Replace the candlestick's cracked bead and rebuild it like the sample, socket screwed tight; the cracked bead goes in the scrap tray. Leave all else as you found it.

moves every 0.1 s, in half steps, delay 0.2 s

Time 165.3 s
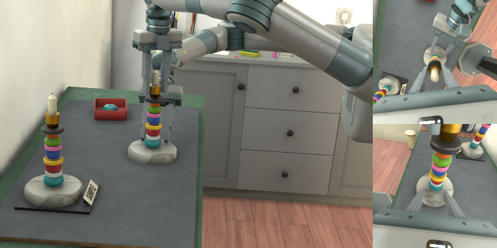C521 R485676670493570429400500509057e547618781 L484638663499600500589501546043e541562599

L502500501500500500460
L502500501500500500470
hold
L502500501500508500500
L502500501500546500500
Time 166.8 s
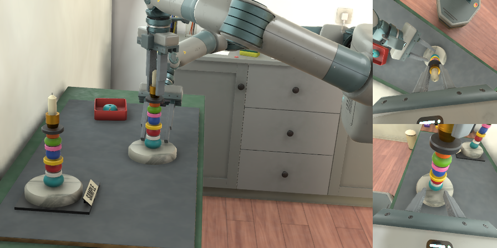C521 R485676670493570429400500509057e547618781 L485638663500600500546500411031e537572596

L499500502500650500500
L499500502500652500500e491526503
L499500502500652500500
L501500503500652500500
L501500503500650500500e491524503
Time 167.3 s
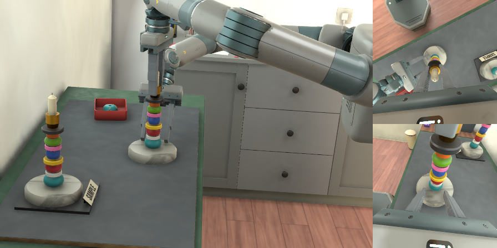C521 R485676670493570429400500509057e547618781 L485638663500600500449500414031e535577595

L501500503500650500500
L501500503500650500500
L501500503500650500500e492522504
L501500503502652501500
L501500503502652501500
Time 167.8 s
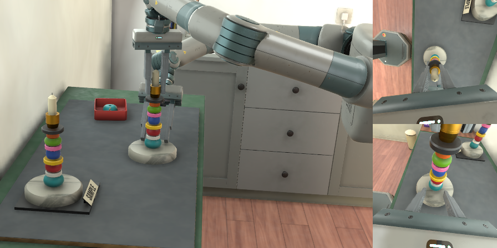C521 R485676670493570429400500509057e547618781 L485638663500600499400500498031e534581595

L501500503502652501500e495518503
L503500503500650500500
L503500503500650500500
L503500503500650500500
L503500503502652501500e495516503
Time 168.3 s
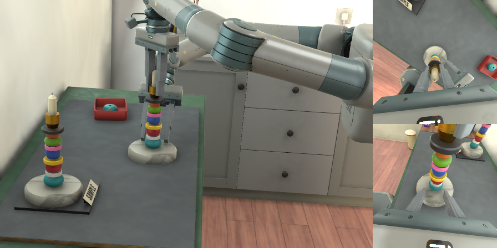C521 R485676670493570429400500509057e547618781 L484638663500600499446501584031e533585595

L503500503502652501500
L503500503500652500500
L503500503500650500500
L504500501500644500500e494516505
L504500501500606500500
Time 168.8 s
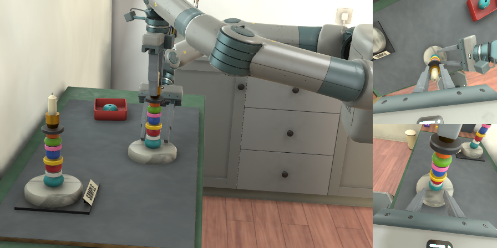C521 R485676670493570429400500509057e547618781 L484638663500600499544501590031e532588595

hold
L504500501500526500500
hold
hold
hold
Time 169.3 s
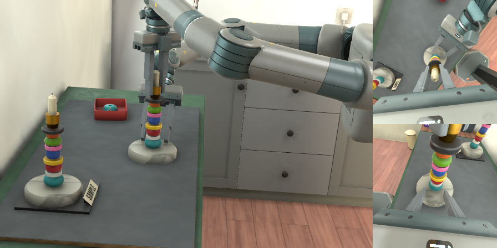C521 R485676670493570429400500509057e547618781 L484638663500600500579501561031e532589595

L502500501500500500512
hold
hold
hold
L502498501500492500500
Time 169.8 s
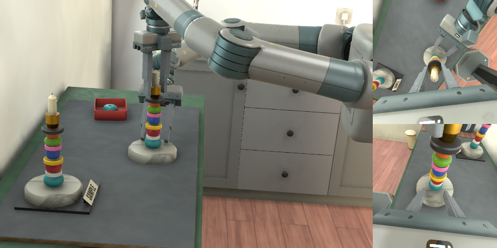C521 R485676670493570429400500509057e547618781 L485638663500600500580500561043e532589595

L502498501500456500500
L502498501500414500500e500496506
L503500499500380500500
L503500499502364501500e501488503
L501498498502358501500
L501498498500354500500
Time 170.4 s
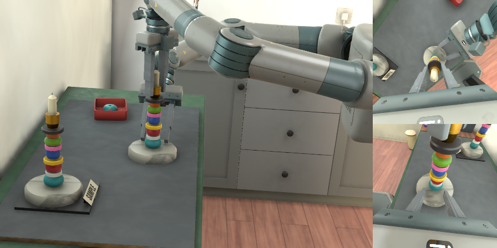C521 R485676670493570429400500509057e547618781 L485638663500600500546500589043e532588595

L500498500500354500500e503486505
L502498501500354500500
L502498501500354500500
L503500499500354500500e503486503
L503498499500354500500
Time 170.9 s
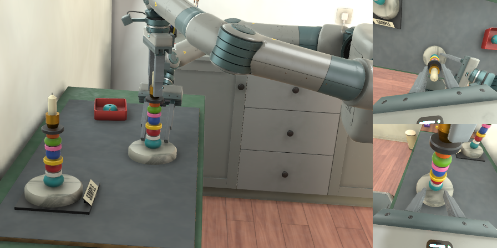C521 R485676670493570429400500509057e547618781 L484638663500600500451500587043e533585595

L502498501500354500500
L502498501500354500500e505484506
L500500500500354500500
L500500500500354500500
L501498498500354500500e505482506
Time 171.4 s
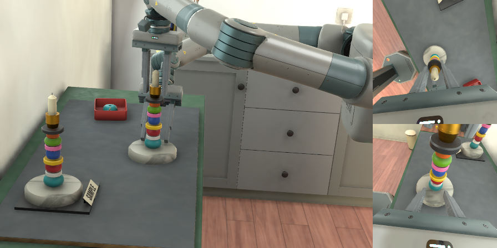C521 R485676670493570429400500509057e547618781 L485638663500600500400500507043e534581595

L503498499500354500500
L503498499500354500500
L502498501500354500500e506480508
L502500501500354500500
L502498501500354500500
